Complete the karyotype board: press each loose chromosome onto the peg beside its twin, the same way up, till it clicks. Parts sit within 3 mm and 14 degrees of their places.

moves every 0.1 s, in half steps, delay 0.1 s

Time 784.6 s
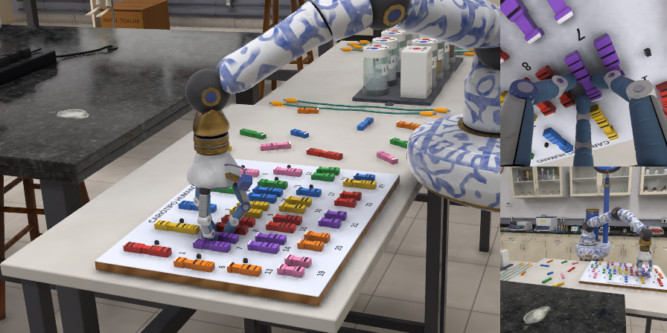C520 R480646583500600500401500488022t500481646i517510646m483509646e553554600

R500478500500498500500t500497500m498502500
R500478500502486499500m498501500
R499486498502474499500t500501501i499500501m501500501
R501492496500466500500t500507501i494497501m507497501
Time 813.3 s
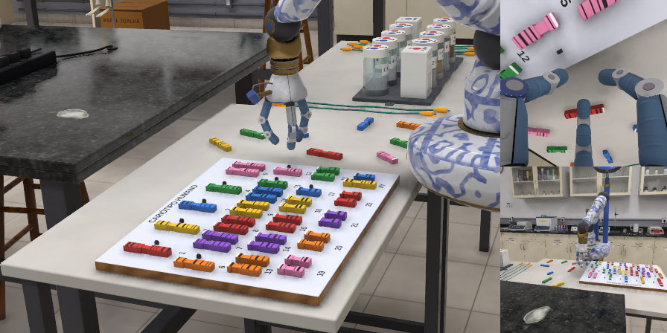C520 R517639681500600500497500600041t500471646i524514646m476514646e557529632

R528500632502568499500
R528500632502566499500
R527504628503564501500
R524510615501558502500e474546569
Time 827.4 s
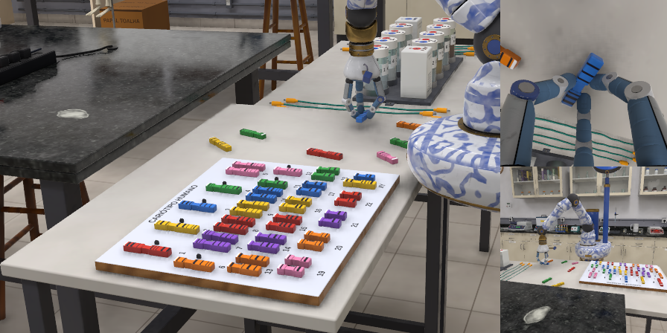C520 R563645741500600500412500547018t500482646i514508645m485509646e569527680

R440466422500468500500
R426482405499462498500e491476433
R421494399499460498500e487484434
R421500397498460501500e489488440
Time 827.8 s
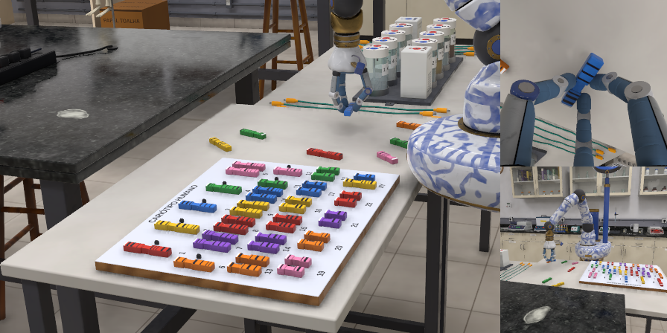C520 R550639724500600501403500525018t500482646i514508645m485509646e568521666

R421500397498458501500t500504498i498496499m501498499
R421500397498458501500
R419500397500460500500
R421500397500460500500
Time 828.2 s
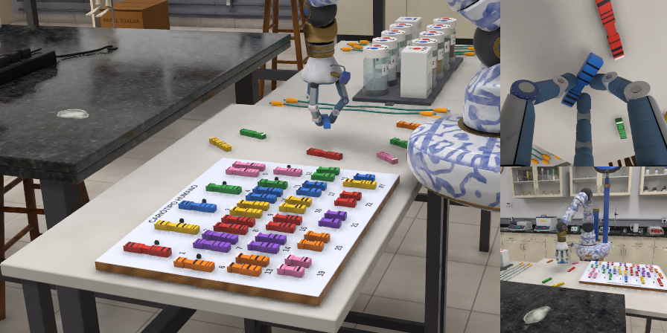C520 R535639705500600500400500498018t500482646i514508646m486509645e567519657

R420500395498458501500
R421500397498458501500
R421500397498458501500e481514454
R421500397498460501500
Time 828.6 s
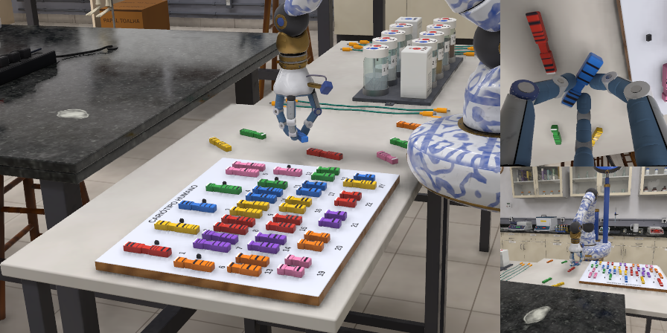C520 R518639684500600500405500469018t500482646i514508646m486509645e564520648

R421500397500460500500
R421500397500458500500
R423500396498458501500
R423500396498460501500
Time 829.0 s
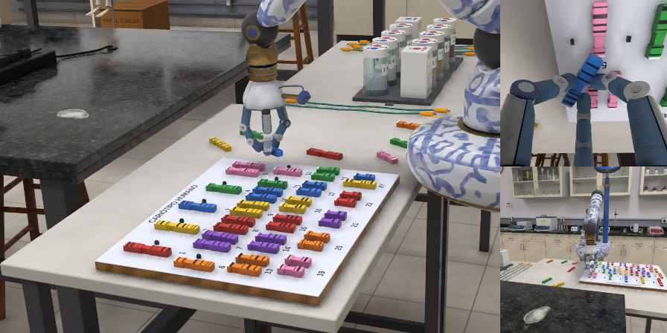C520 R502639662501600501419501442018t500482646i514508646m486509645e559525638

R423500398499460503500t500504499m500498500e471540460
R421502397499458503500
R423504398499460503500
R432508412500464500500
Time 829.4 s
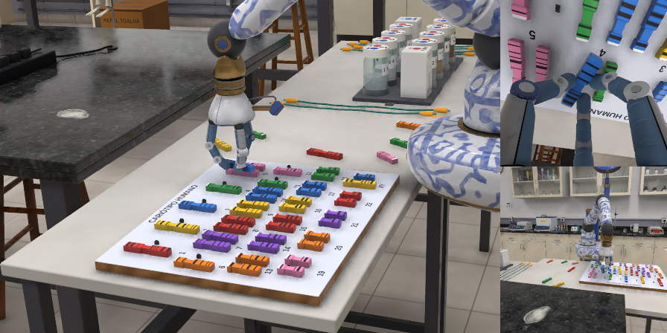C520 R483639638500600500443500418018t500482646i514508646m485509646e551537629

R445510428500470500500
R460516448499480503500
R475518466499488503500
R488512485
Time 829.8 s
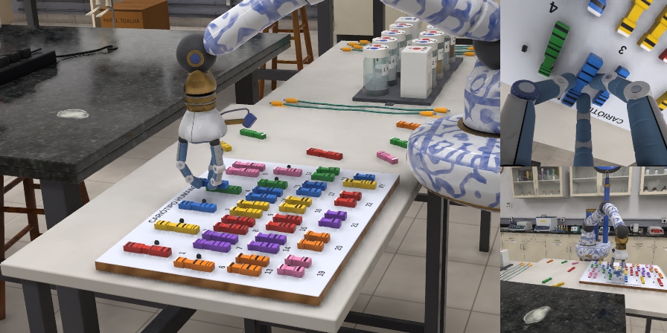C520 R473641625501600501458501409018t500482646i514508646m485508646e547545626

R497504497498498501500
hold
hold
R499506498
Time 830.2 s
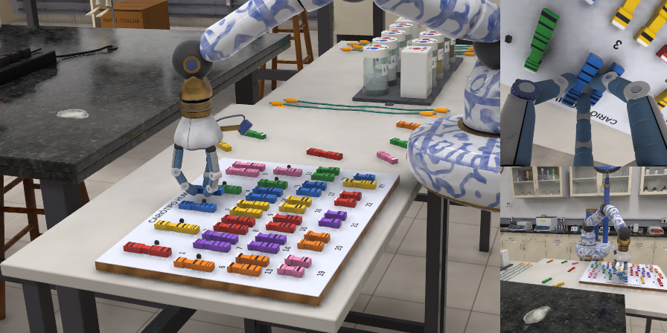C520 R472643623500600500461500408018t500482646i514508646m485508646e546547625

R499512496500502500500
R499512498
R500510500
R500508500
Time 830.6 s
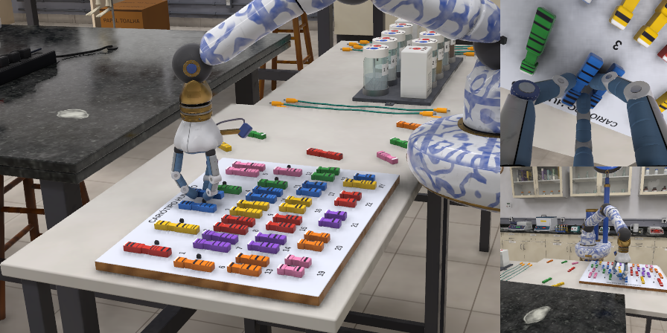C520 R472644622500600500460500408018t500482646i514508646m485508646e545548625

R500508500
R500508500
R500508500
hold
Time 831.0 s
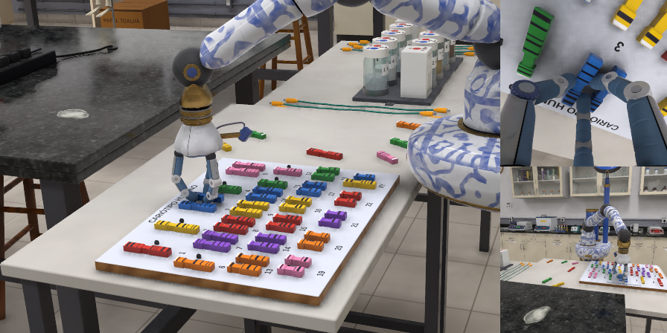C520 R472647622500600500460500408018t500482646i514508646m485508646e544549625

hold
hold
hold
Rt500503499i499497499m500499500
R500498500t500501500i500499500
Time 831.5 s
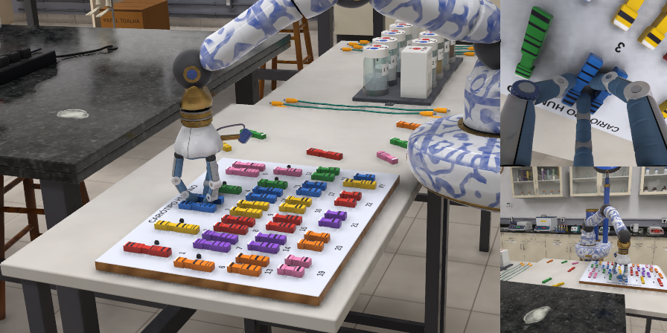C520 R471647622500600500460500408018t500482646i514508646m485509646e544550625

R500496500t500499500i501500500m499500500
R500492500t500499500i501501500m499501500
R500486500t500498500i502501500m498501500
R500478500500504500500t500498500i503501500m497502500
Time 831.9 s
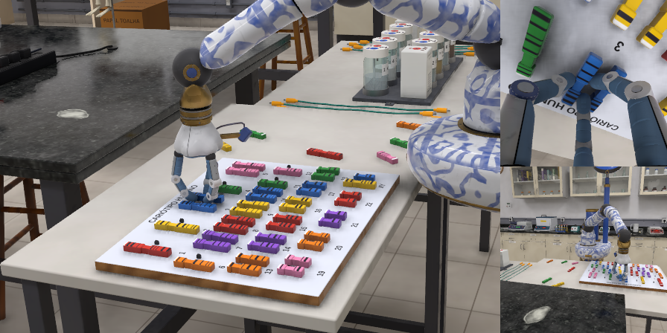C520 R471646622500600500460500408021t500480647i515509646m484509646e545549625

R500480500500516500500t500497500i503502500m497502500
R503484501500528500500t500504500i498499501m501499501
R501492504500534500500t500510500i495497501m507496501
R502496506500536500500t500505499i498499500m503498500
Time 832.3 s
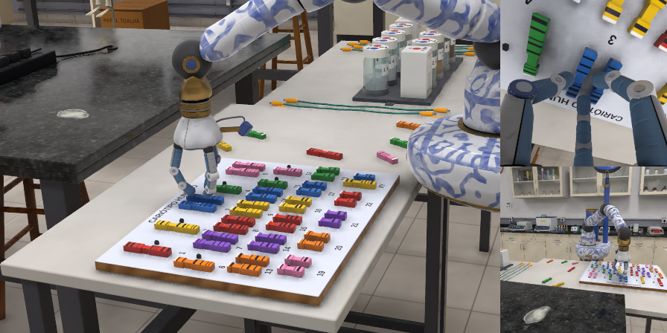C520 R472642622500600500448500415023t500480647i516509647m483510646e546547625

R503502508500536500500t500511495i487492493m513492493
R503504508500536500500t500503500i497498500m502499500
R501508504500536500500t500502501i498499501m501499501
R500508500500532500500m499501503e501508485
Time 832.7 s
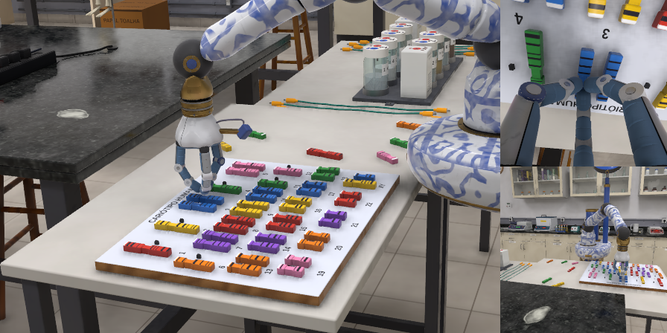C520 R472643623500600500427500431005t500489645i509505645m491505645e546547624

R500510500500520500500t500511494i486492491m514492492
R502514499t500501500i500500501m501500500
R501520502t500506497i492495495m508496495
R500524500t500506497i491495494m509495494
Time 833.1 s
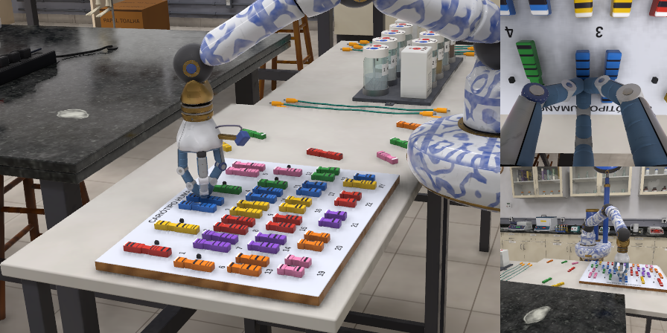C520 R472645623500600500419500441000t500493644i506504644m493504645e546549622

R500528500500500500500t500510494i486492490m514492490
R499530498t500511494i484490489m516490489
R499530498t500516491i479487484m521487483
R497526499t500517490i477486482m523486481
R497512499t500511494i483490488m517490487
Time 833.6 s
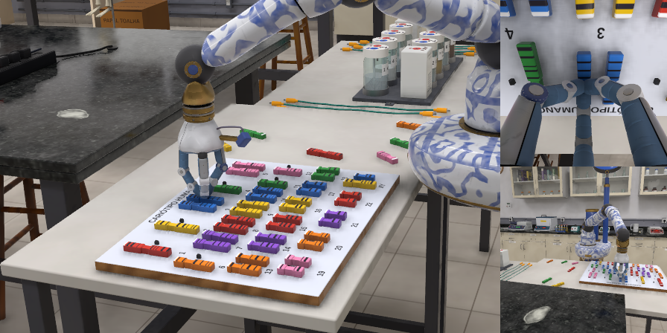C520 R472645624500600500419500441000t500494642i505504643m494503644e545549622

R497494499t500499501i497498499m503498498
R497472499t500486504i512506504m489507503
R500454500t500480503i518510503m483510503
R502464499t500482502i517510502m483510502
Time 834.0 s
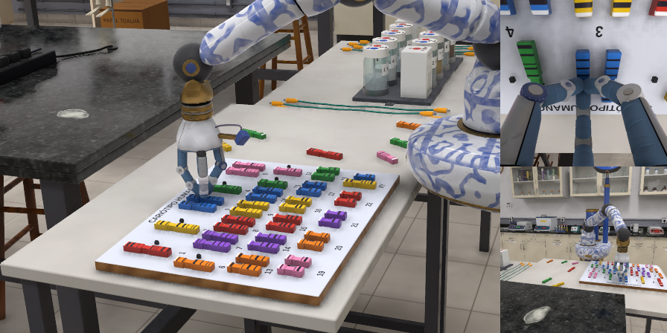C520 R472643623500600500419500441003t500490645i507504644m492504644e546548622

Ri511506501
Rm495503500
hold
R501498504500502500500
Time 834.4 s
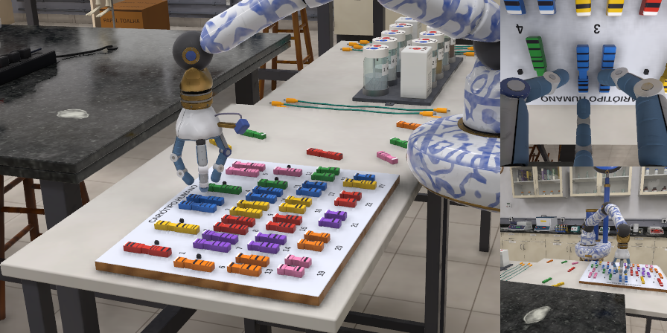C520 R472639623500600500419500441040t500472647i524514647m475514646e547546622

R504498518500514500500
R509500537500528500500
R517500566500550500500
R523498589500568500500
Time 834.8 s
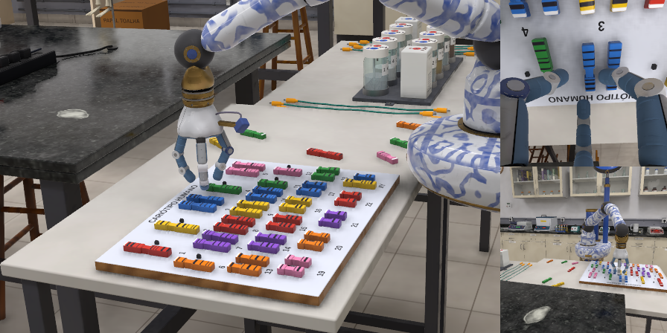C520 R473639627500600500414500449041t500472647i524514647m475514646e547544623

R527498605500580500500
R530500613500584500500e504486522
R531500616500586500500
R530500614502588499500
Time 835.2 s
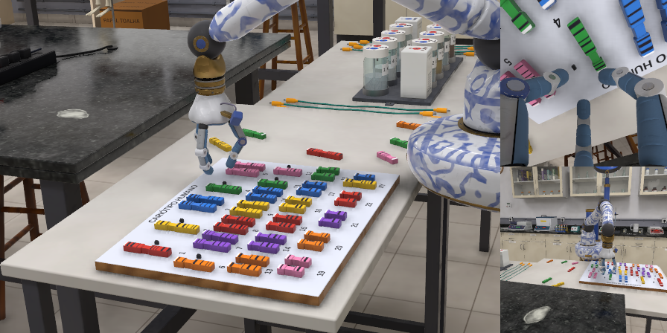C520 R479639651500600499400500510041t500472647i524514647m475514646e548540630

R530500614502588499500
R532500614501588502500
R532500614501586502500
R530498614500586500500
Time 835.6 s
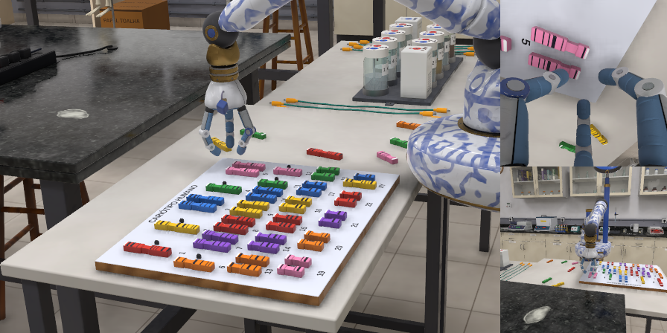C520 R486639675499600500426500568041t500472647i524514647m475514646e547540638

R530500614502588499500e484522540
R530500614502588499500e484526540
R532500614501586502500e485528548
R530500614501586502500
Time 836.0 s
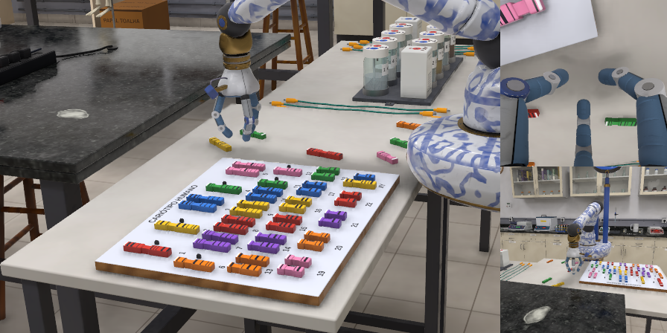C520 R491639695500600500473500596041t500472647i524514647m475514646e545544645

R530502614503588501500
R531504610502586499500
R528508596500576500500
R522516579501562502500
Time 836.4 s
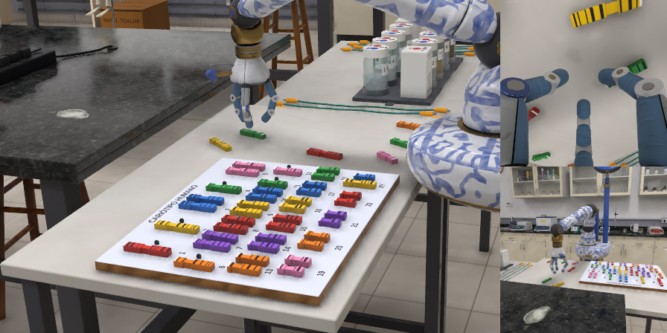C520 R498639722500600500542500591041t500472647i524514647m475514646e543552661

R516522556503544501500
R511526536503528501500
R504516518500514500500
R500506506
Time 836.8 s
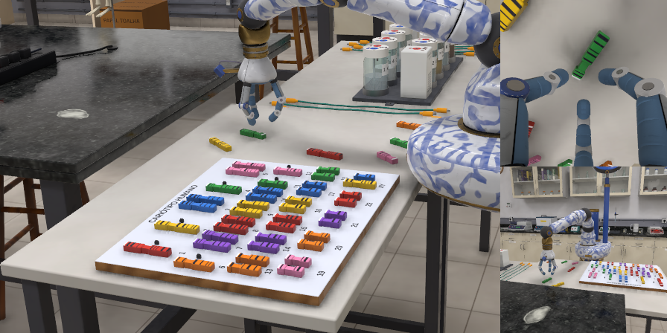C520 R501643732500600500566500575041t500472647i524514647m475514646e542557666

R500500500
hold
hold
hold
R496514501
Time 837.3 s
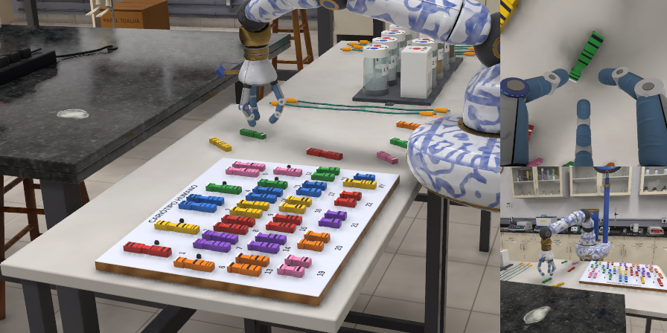C520 R501644733500600500567500574041t500472647i524514647m475514646e542558667

R492530503
R494538502
R498534501t500503500i497499500m502499500
R500526500t500508500i492496500m507496500
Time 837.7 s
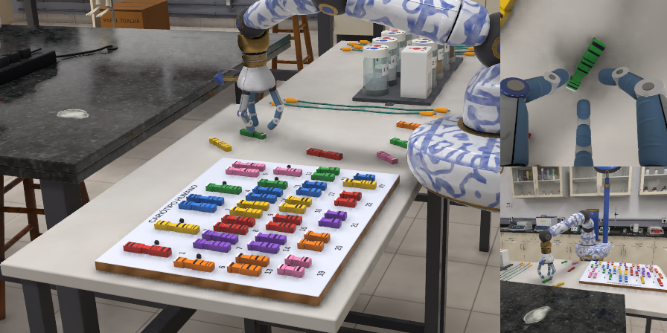C520 R500649733500600500567500574041t500472647i524514647m475514646e542561669

R500514500t500511500i490494500m510494500
R499506498t500502499i497498499m502499499
Rt500504498i494496497m505497498
Rt500504499i495497498m505497498
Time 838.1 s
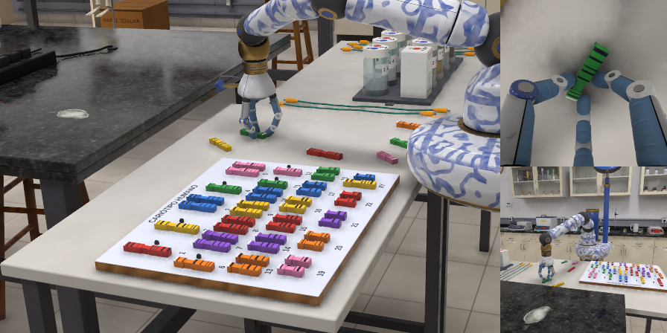C520 R500653733500600500567500574024t500480646i517510646m482510646e541563669

hold
hold
Rm501499500
R503498501i497497499
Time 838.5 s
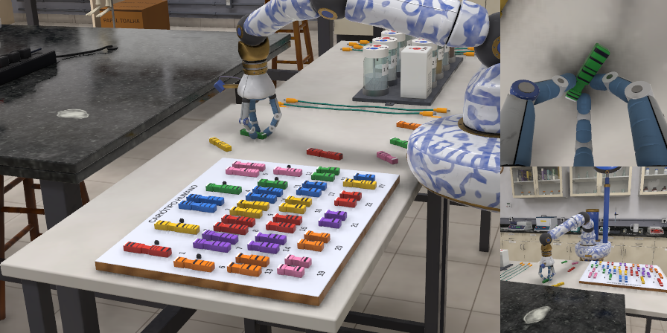C520 R500653733500600500567500574018t500482646i514509646m485509645e541563669

R503482501t500504499
R499462498500498500500m502498499e502484489
R497446486500486500500
R495444474500470500500
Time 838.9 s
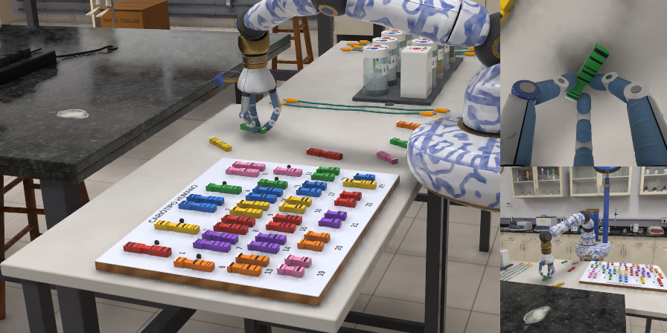C520 R500646732500600500564500577018t500482647i513508646m485509645e542559667

R490452455500448500500
R485468435500428500500
R483484423499414498500
R484494419499410498500
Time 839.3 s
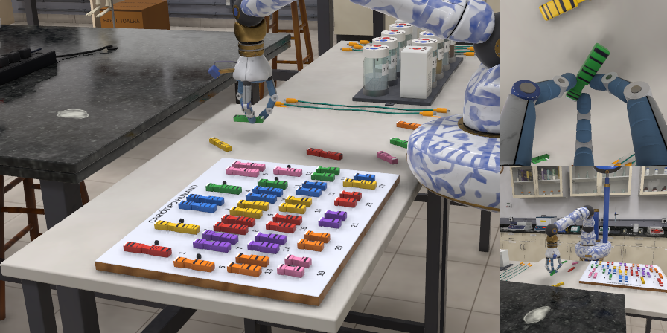C520 R497639720499600500521500598018t500482647i513508646m485509645e543550659

R483498417499408498500e507470453
R483498417499408498500e507474455
R481500418499406498500
R481500418500406500500
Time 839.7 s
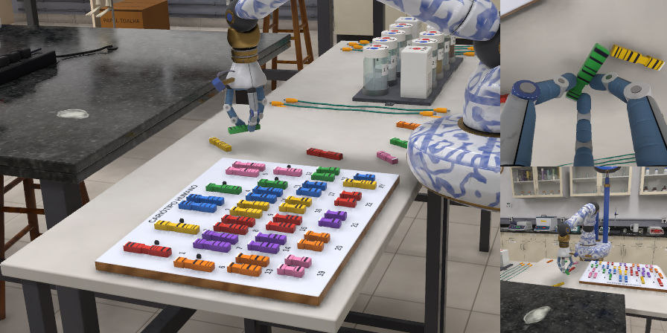C520 R494639702500600500455500590018t500482647i513508646m485509645e545543649

R483500417500408500500t500505498i498496499m501498500
R482498415499408498500
R481498418499408498500
R481500418499406498500e510486475
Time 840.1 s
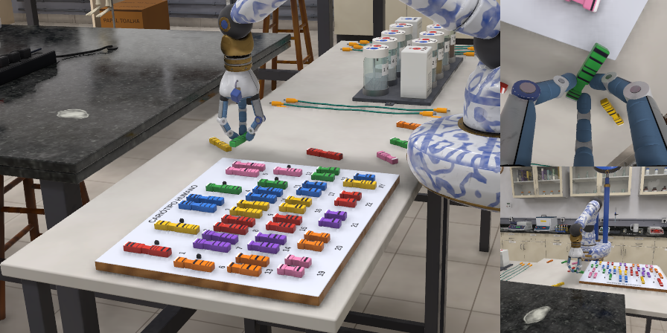C520 R490639685500600500409499542018t500482646i514508646m485509646e549538644

R483500417499406498500e508490474
R482500415499408498500
R483500417497408499500
R483500417497408499500
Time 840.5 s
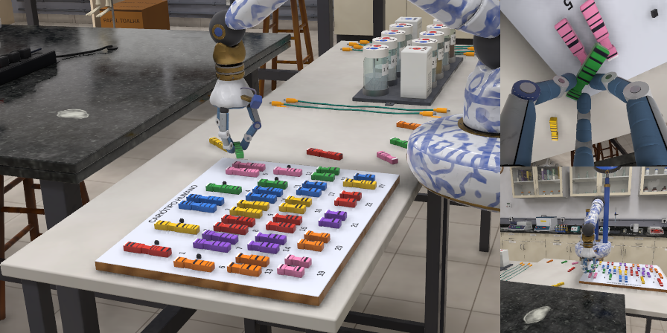C520 R486639667500600500403500475018t500482646i514508646m485509646e550536639

R481500418500408500500
R481500418500410500500
R485506427500420500500
R487512441500434500500
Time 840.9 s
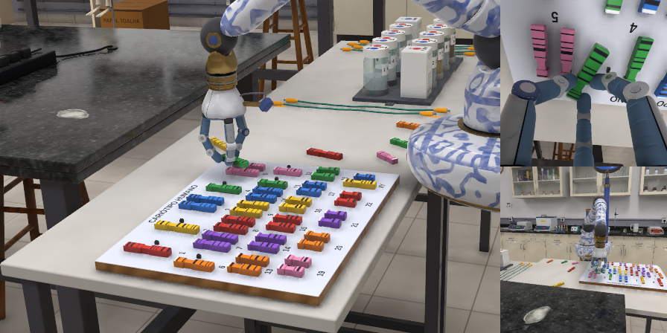C520 R483639652500600500432500426018t500482646i514508646m485509646e551535637

R492516458498452501500e493512487
R494516472498470501500e494510489
R497512486500486500500e496506495
Rt500504498m500498499
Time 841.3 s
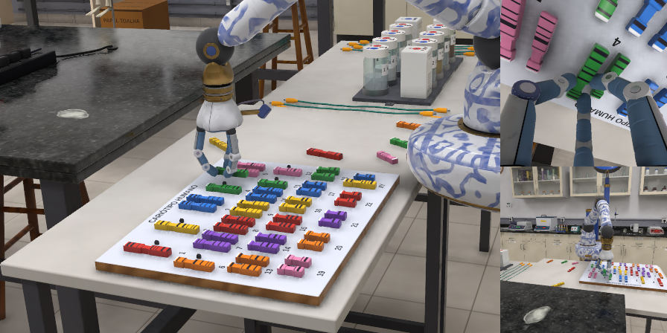C520 R481642644500600500458500409018t500482646i514508646m485509646e550537635

hold
hold
hold
hold
R500506500
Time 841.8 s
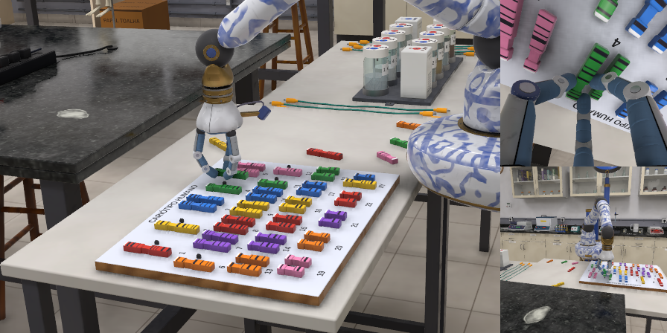C520 R481643644500600500459500409018t500482646i514508646m485509646e549538635

R500512500
R500512500
R500510500
R500508500
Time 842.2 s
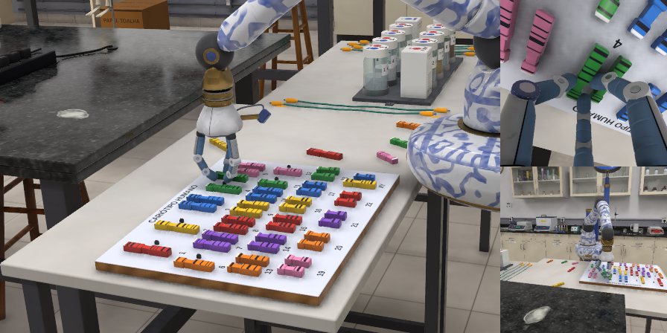C520 R481645644500600500459500409018t500482646i514508646m485509646e548539635

R500508500
R502508499
R502508499
hold
